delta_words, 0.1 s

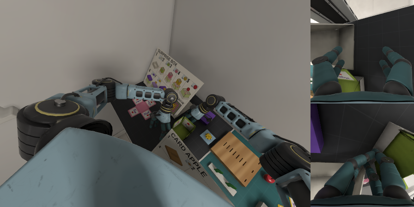R 205 631 284, -44 90 -3, -48 -26 -84, 0, tips 19 21 124, 19 30 140, -19 10 140, -19 -11 140. L 18 588 187, -26 79 -56, -53 37 76, 90, tips 19 53 131, 19 -53 131, -19 -53 131, -19 53 131. Base. Camera 665, 0 84 54, 100 0 0

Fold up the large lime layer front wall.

R left 1 tipaway 0t500507495i500492500m500500500r500500500 L right 2 down 1 away 2 tipaway 0 open 1t500500500i500500500m500502500r500500500 B500500500
